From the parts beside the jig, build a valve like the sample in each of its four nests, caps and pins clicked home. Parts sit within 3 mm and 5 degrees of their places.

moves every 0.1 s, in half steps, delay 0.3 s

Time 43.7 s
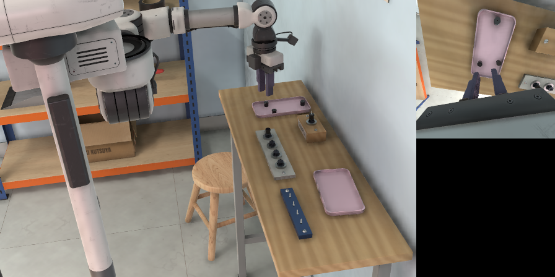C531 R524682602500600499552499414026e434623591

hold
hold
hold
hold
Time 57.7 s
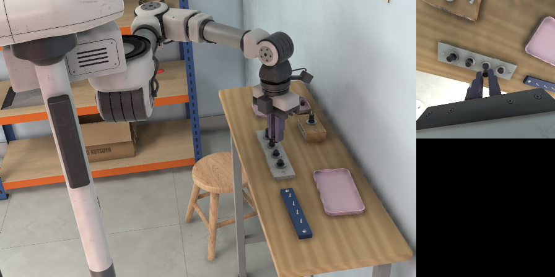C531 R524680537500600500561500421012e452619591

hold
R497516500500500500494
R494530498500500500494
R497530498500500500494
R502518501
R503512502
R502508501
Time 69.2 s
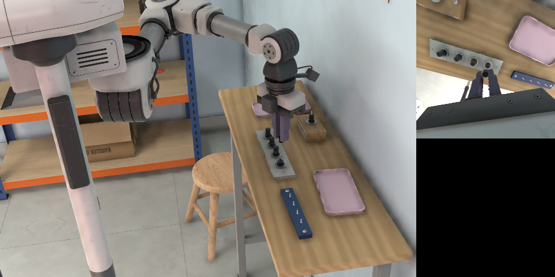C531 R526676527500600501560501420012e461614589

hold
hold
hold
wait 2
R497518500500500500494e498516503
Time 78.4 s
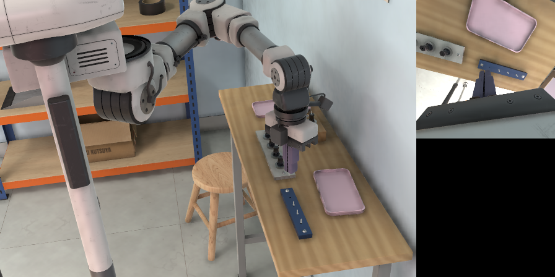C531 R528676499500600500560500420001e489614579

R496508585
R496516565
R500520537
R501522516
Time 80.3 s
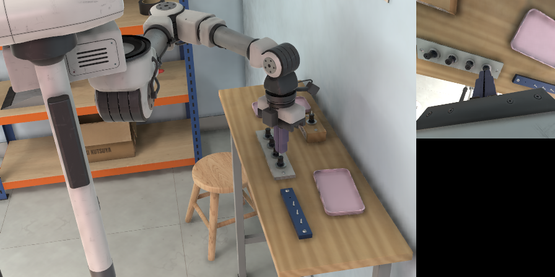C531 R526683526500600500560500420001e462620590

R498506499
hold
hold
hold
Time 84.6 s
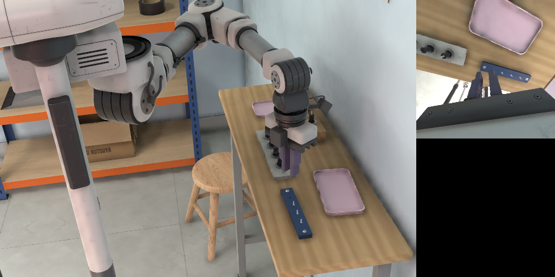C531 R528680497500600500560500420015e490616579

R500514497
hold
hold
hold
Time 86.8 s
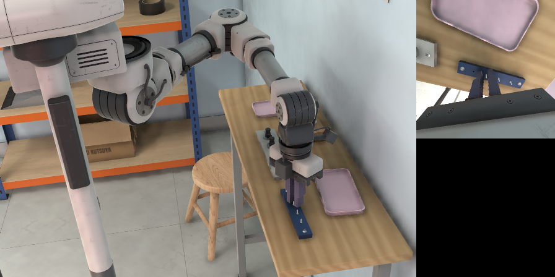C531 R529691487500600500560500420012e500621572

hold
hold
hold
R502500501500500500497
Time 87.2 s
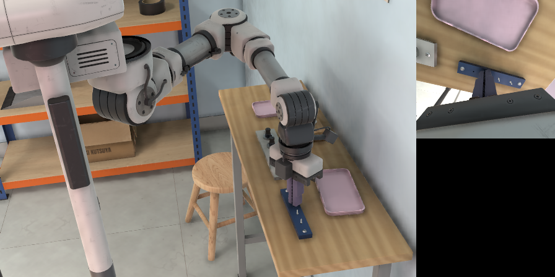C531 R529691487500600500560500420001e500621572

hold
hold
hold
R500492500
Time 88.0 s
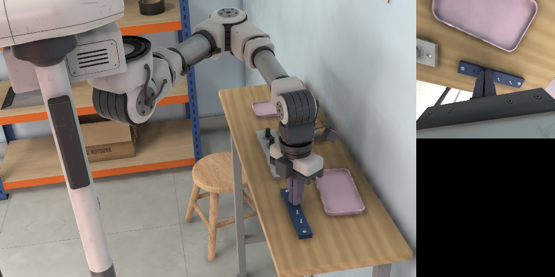C531 R529690488500600500560500420001e500621572

R495430546
R494454578
R494484601
R493498610
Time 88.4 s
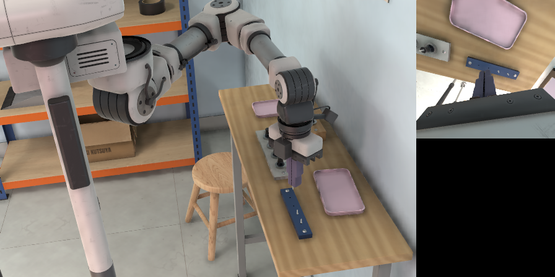C531 R529678491500600500560500420001e497615574

R491500611
R491500611
R491502608
R493506595
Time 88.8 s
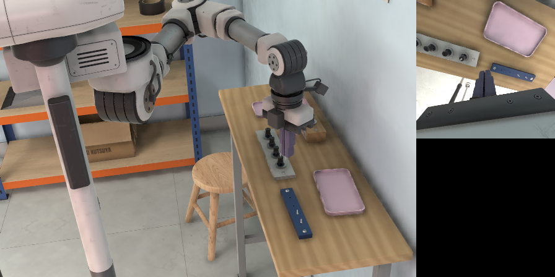C531 R528674512500600499560500420001e478614584

R495512576
R498520546
R498524519
R499516504
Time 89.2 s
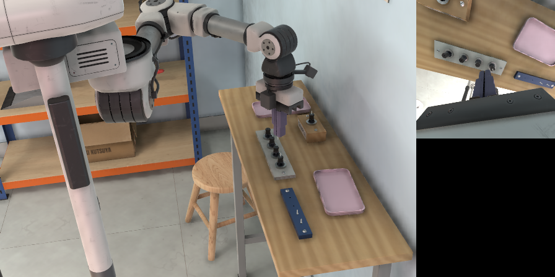C531 R526675533500600499560499420001e457616590

hold
hold
hold
hold
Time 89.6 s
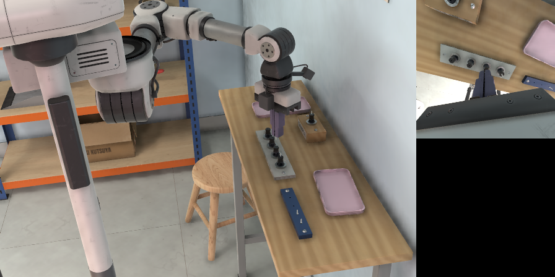C531 R525678538500600499560500420001e452619591

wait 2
R498512499
R497524498
R497524498
R500516500
R503510502
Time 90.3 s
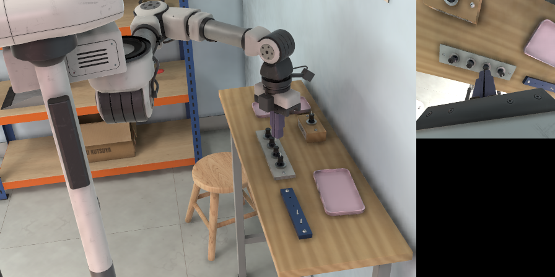C531 R525680537500600500560500420001e452619591

R503508502
R502508501
R500508500
R500506500
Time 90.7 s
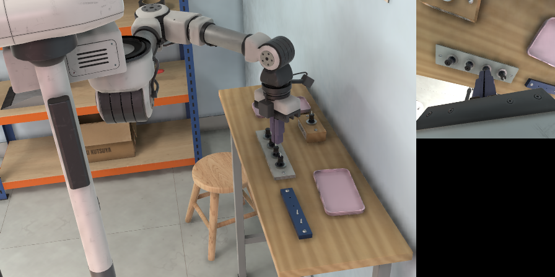C531 R525683538500600500560500420001e452621591

hold
hold
R500510500
R500516500
R500518500
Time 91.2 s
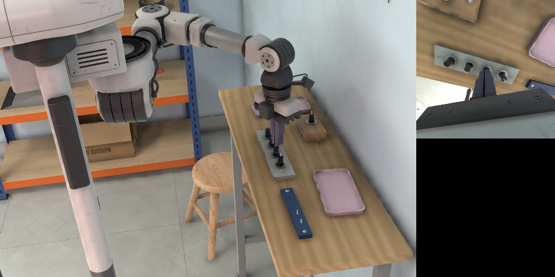C531 R525685538500600500560500420001e452621591

R500518500
hold
hold
hold
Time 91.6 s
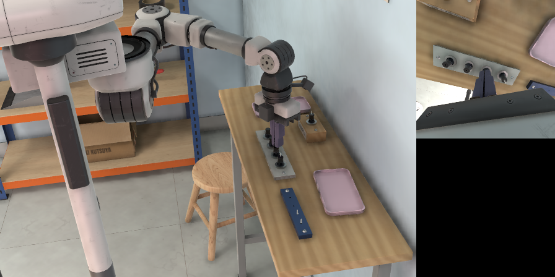C531 R525686538500600500560500420001e453622591

hold
hold
R500506500
R498496499
R498494499
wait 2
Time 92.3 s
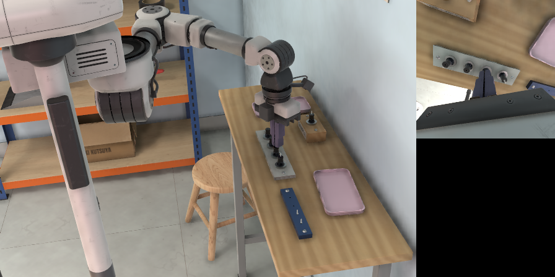C531 R525686538500600499560500420001e453622591

hold
hold
hold
hold
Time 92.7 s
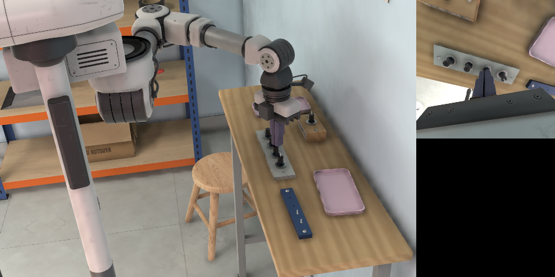C531 R525685537500600500560500420001e452621591

R502504501
R502506501502500501514
R500504500
hold
hold
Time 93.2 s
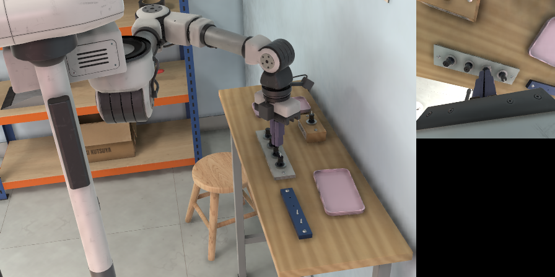C531 R525685538500600500560500420001e453621591

hold
hold
hold
hold
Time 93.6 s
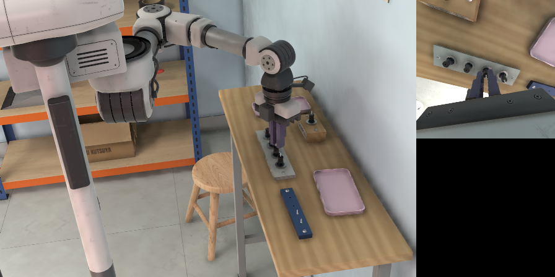C531 R525686538499600500560501420015e453621591

R500480497
R500460490
R504464455
R507480418
R509494394
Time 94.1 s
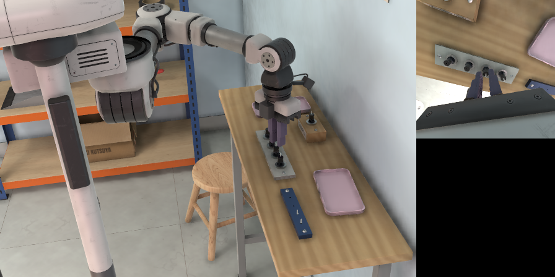C531 R525681537499600500560501420015e453619591

R509500389498500499500
R510502387
R510504387
R508504386
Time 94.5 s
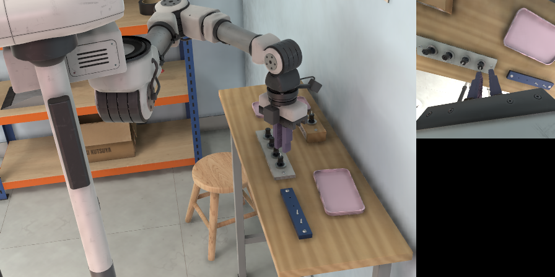C531 R527679516500600500560501420015e471616587

R509504389
R507508400e593508440
R506514419
R504522451
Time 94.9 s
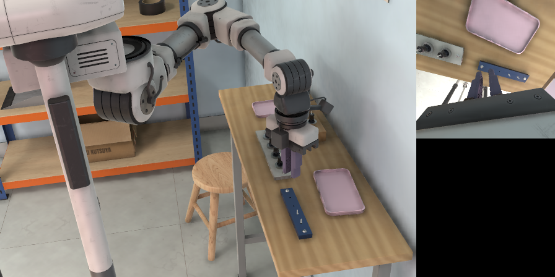C531 R529680492500600501561501420015e495615575

R503526480
R501516496
hold
hold
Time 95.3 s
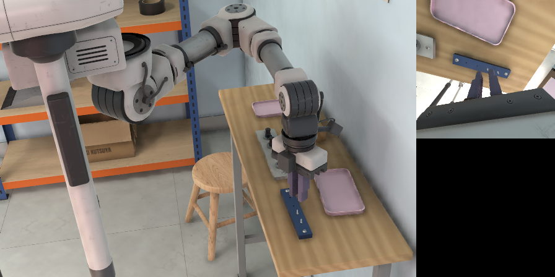C531 R530684480500600501561501420015e506618567

hold
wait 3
R500516500
R501532498
R501534498
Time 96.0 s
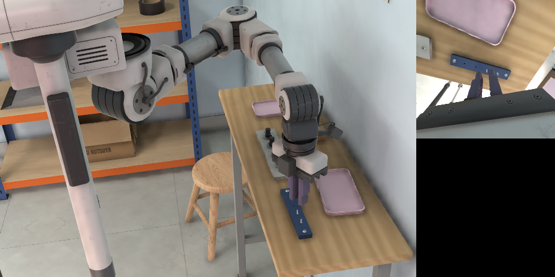C531 R530684480500600500560500420015e506618567

R500526500
R500514500
hold
hold
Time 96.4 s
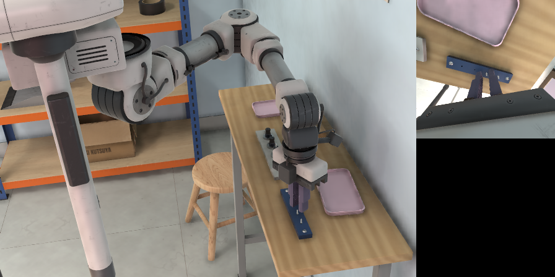C531 R530690480500600500560500420015e506620567

R500500500500500500497
hold
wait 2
R500500500500500500497
R500500500500500500497
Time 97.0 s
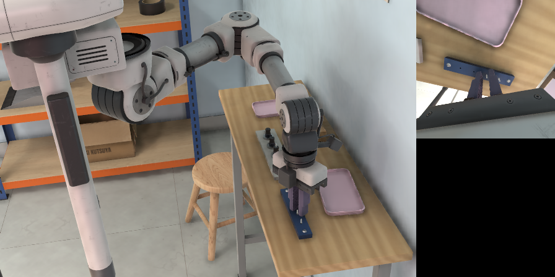C531 R530691480500600500560500420014e506621567

hold
R500500500500500500497
hold
hold
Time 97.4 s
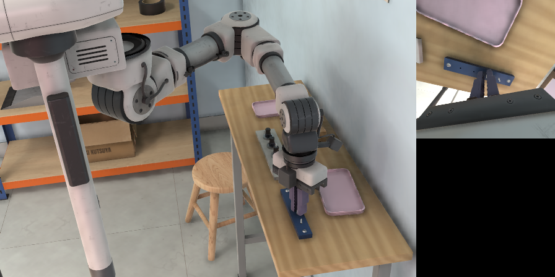C531 R530691480500600500560500420007e506621567

hold
R500500500500500500497
hold
hold
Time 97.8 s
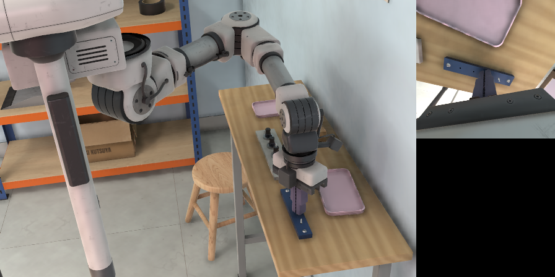C531 R530691480500600500560500420001e506621567

R499492502
R499484502
R502468501
R500452503
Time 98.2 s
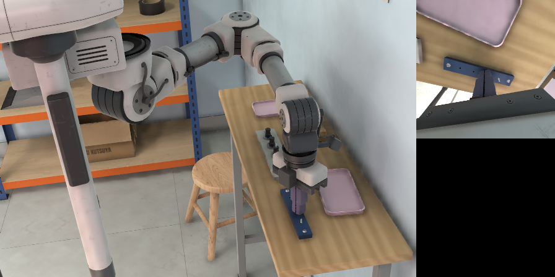C531 R530691480500600500560500420001e506621567

R498434516
R496428535
R493450565
R492480594
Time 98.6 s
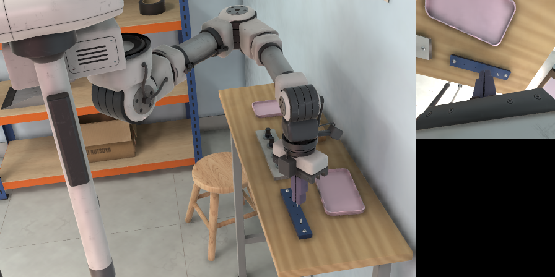C531 R530681482500600500560500420001e504616568

R491496606e402514564
R491500606
R491502606502500501500
R491502606
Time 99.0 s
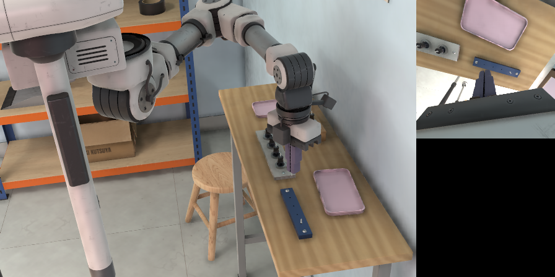C531 R529674499500600500561500420001e487614580

R491500606
R491500606
R491500606
R491500601
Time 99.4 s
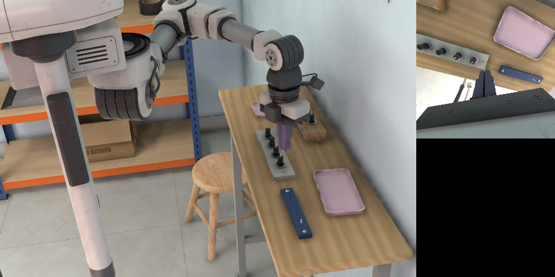C531 R526674522500600500560500420001e465616589

R492506587
R493514570
R496520542
R500522517
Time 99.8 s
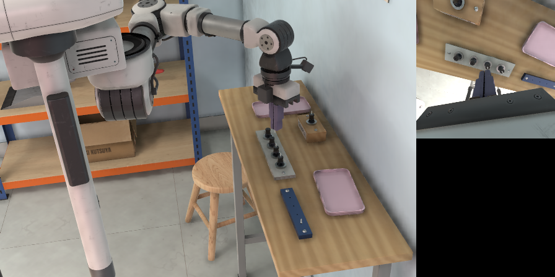C531 R525674541500600500560500420001e451617591

R500514503
hold
R500500500
hold
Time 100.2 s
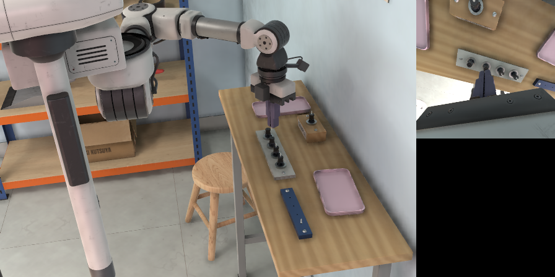C531 R524679549500600500560500420001e444620592

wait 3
R498512499
R497522498
R498522499
R500516500
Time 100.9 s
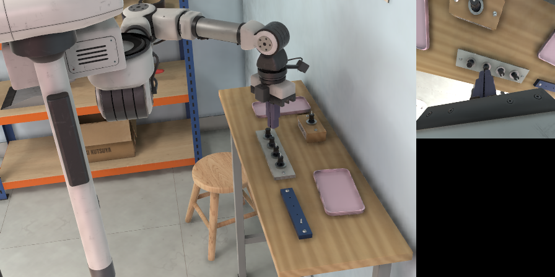C531 R524679549500600500560500420001e444620592

R502510501
R504508501
R503508500
R500508500
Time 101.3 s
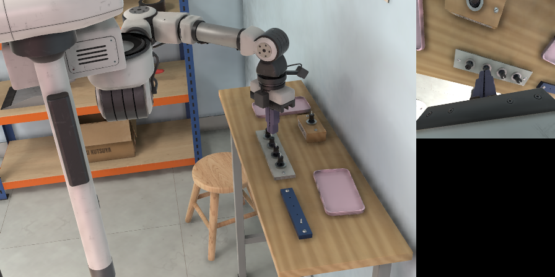C531 R524683548500600500560500420001e444622592

R497506500
hold
hold
hold
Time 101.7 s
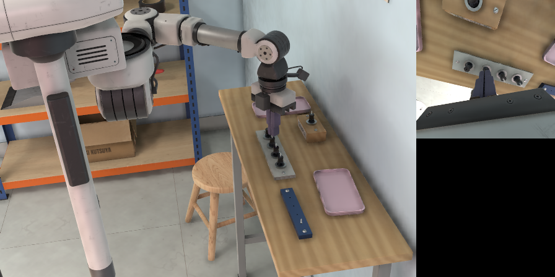C531 R524684548500600500560500420001e445623592

R500510500
R500516500
R500518500
R499516502
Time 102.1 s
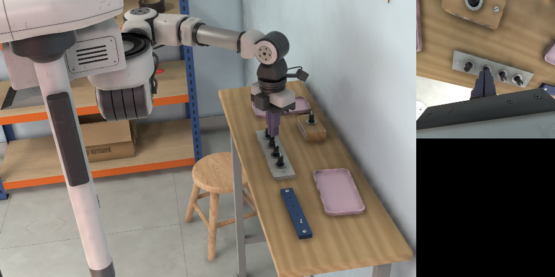C531 R524685548500600500560500420001e444623592

R499518502
hold
hold
hold
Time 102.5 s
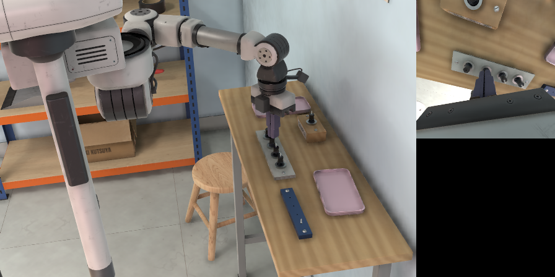C531 R524686548500600500560500420001e445623592

hold
R500506500
R500496500
R500494500
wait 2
R500498500
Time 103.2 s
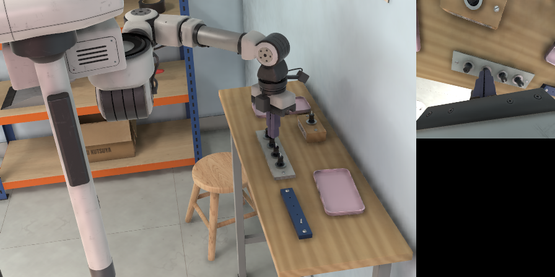C531 R524685548499600500560500420001e445623592

hold
hold
hold
R500504500
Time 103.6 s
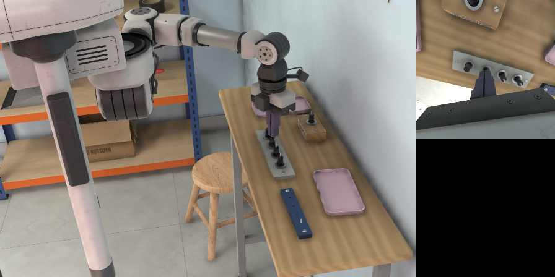C531 R524685548500600500560500420001e445623592

R500508500500500500514
hold
hold
hold
hold
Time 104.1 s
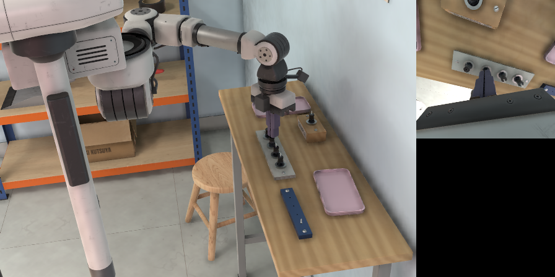C531 R524686548500600500560500420001e445623592

hold
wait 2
R500482500
R500464493e503486500
R503464462e523488500
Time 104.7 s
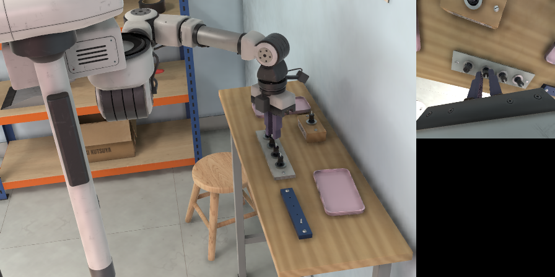C531 R524686548500600500560500420014e445623592

R507476425e552488497
R509488402e575490494
R511498396e586496489
R511504393e592498484
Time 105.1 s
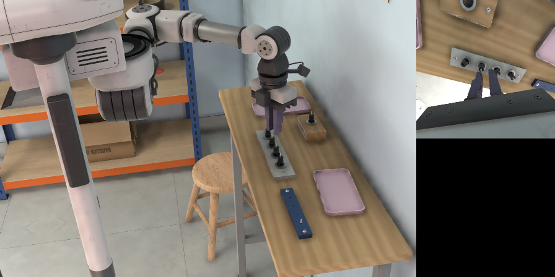C531 R525679540500600500561500420014e450620591

R509504392e597500478
R511502393
R511502393
R511504393
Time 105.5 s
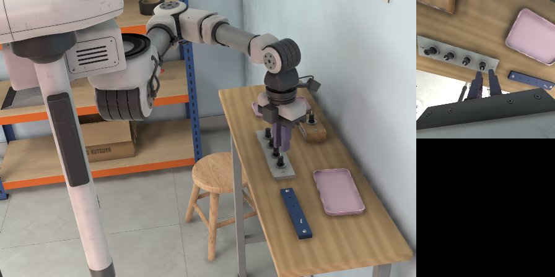C531 R526679521500600500561501420014e465619589

R509504392
R508502393
R510502397
R509508412
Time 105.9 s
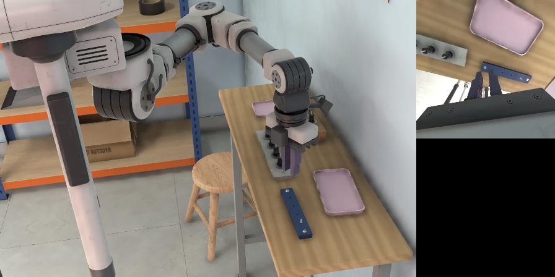C531 R529680497500600501561501420014e487618580

R507516428e558514446
R502522457
R500522483
R501514496
